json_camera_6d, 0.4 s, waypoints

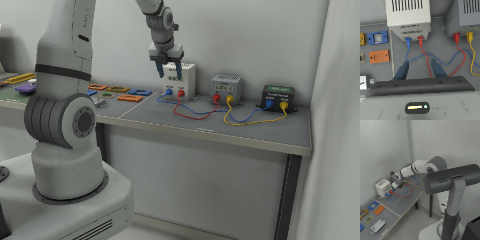R -35 -166 1112, 13 69 71, 94 14 -31, 60. Base. Camera 399, 1 -93 -38
{"arm": {"position": [-0.035, -0.166, 1.112], "rotation": [0.314, -0.711, 0.629, 0.940, 0.140, -0.310], "gripper": 0.060}, "base": [0.000, 0.000, 0.000]}

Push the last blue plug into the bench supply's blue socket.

{"arm": {"position": [-0.031, -0.169, 1.090], "rotation": [0.314, -0.707, 0.633, 0.940, 0.139, -0.311], "gripper": 0.060}, "base": [0.000, 0.000, 0.000]}
